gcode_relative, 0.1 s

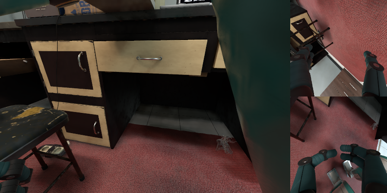R 360 57 420, 25 -50 -83, -35 -85 40, 6, tips 0 -12 129, 12 11 130, -12 11 130. L 95 322 213, 82 -8 -57, -42 60 -68, 126, tips 0 75 145, 12 -74 147, -12 -74 147. Base. Head -34 23. Camera 170 -52 620, 76 -52 -39, -57 -82 0

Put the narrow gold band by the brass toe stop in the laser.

T1 G91 G1 X-0.5 Y1.4 Z-3.2 A1.1 B0.7 C-0.4 S6.1
